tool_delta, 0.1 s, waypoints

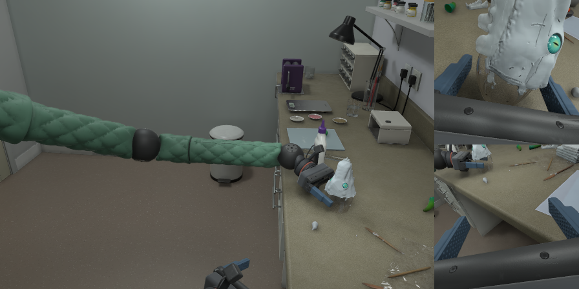R 96 570 557, 73 21 65, 67 0 -74, 110. L 364 611 927, 58 26 -77, -80 0 -60, 92. Camera 650, 0 43 90, 100 0 0

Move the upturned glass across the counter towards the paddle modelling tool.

R500499500501499500500 L500500508500500499500
